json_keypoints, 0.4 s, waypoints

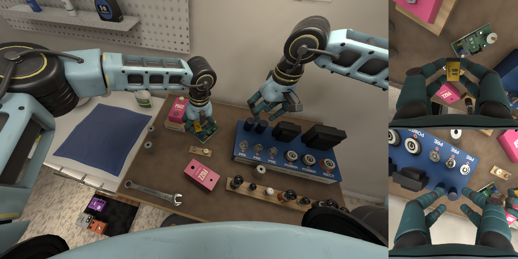R 409 -254 191, 0 0 -100, -4 100 0, 29, tips 19 -23 131, 19 23 131, -19 22 131, -19 -22 131. L 437 -48 106, -1 1 -100, 19 -98 -1, 21, tips 19 18 130, 19 -19 131, -19 -19 130, -19 18 130. Base. Camera 125 -8 551, 56 -5 -83, -9 -100 0
{"right": {"points": [409.3, -253.8, 311.5, 410.5, -278.8, 191.6, 408.3, -229.9, 191.3], "thumb": [18.6, -22.5, 131.1], "index": [18.6, 22.6, 130.6], "middle": [-18.6, 22.1, 130.8], "ring": [-18.6, -22.3, 130.7]}, "left": {"points": [438.4, -49.0, 226.0, 440.5, -67.9, 105.8, 432.7, -28.0, 106.2], "thumb": [18.6, 18.1, 130.1], "index": [18.6, -18.8, 130.6], "middle": [-18.6, -18.5, 130.5], "ring": [-18.6, 18.3, 130.3]}, "base": [0.0, 0.0, 0.000]}

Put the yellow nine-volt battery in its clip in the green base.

{"right": {"points": [409.2, -253.8, 311.5, 410.5, -278.6, 191.6, 408.3, -230.0, 191.4], "thumb": [18.6, -22.2, 131.1], "index": [18.6, 21.9, 130.6], "middle": [-18.6, 21.4, 130.9], "ring": [-18.6, -22.4, 130.6]}, "left": {"points": [479.5, -95.7, 212.5, 488.0, -105.9, 92.6, 471.6, -85.9, 92.5], "thumb": [18.6, 5.2, 125.6], "index": [18.6, 2.3, 122.0], "middle": [-18.6, 2.5, 121.9], "ring": [-18.6, -2.6, 121.8]}}
